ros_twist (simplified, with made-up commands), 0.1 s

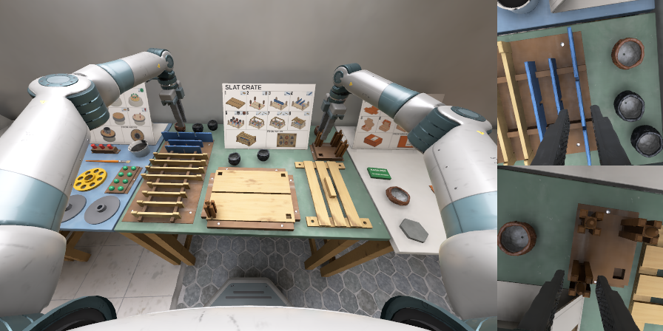R 766 -350 88, -1 0 -100, -100 3 1, 44. L 810 315 123, 0 0 -100, 100 -3 0, 30. Base. Head 0 49. Camera 136 -1 583, 66 0 -75, 0 -100 0

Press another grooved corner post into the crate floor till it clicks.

right_twist: {linear: {x: 0.001, y: 0.000, z: -0.022}, angular: {x: 0.00, y: 0.00, z: 0.00}}
right_gripper: {position: 0.044}
left_twist: {linear: {x: 0.000, y: 0.000, z: 0.000}, angular: {x: 0.00, y: 0.00, z: 0.00}}
left_gripper: {position: 0.030}
cmd_vel: {linear: {x: 0.000, y: 0.000}, angular: {z: 0.00}}
head: {pan: 0.00, tilt: 0.00}
